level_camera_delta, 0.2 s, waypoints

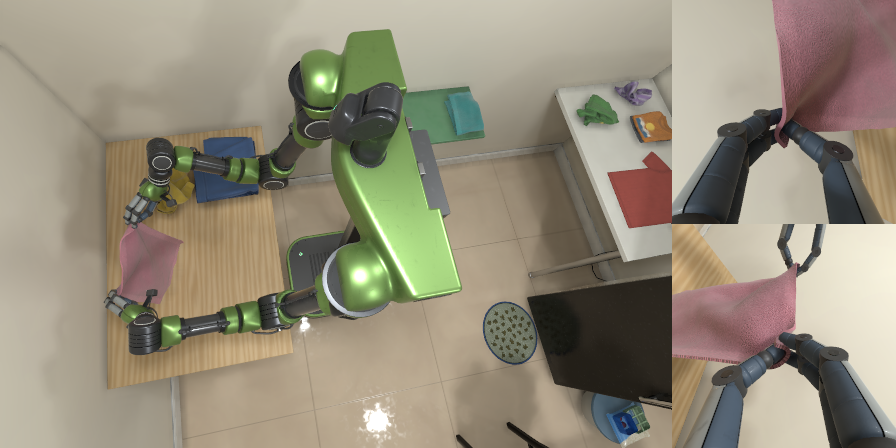R -524 1083 315, -52 27 -81, -15 -96 -23, 0, tips 0 -7 145, 12 3 146, -12 4 147. L -551 1104 92, -81 32 49, 34 94 -5, 0, tips 0 4 145, 12 -5 147, -12 -3 146. Base. Camera 1524, 8 95 29, 100 -9 0

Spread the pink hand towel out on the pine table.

R499509539498506502501t500531479i500476486m500473484 L469485543488515505500t500469479i500527484m500523486 B500499500
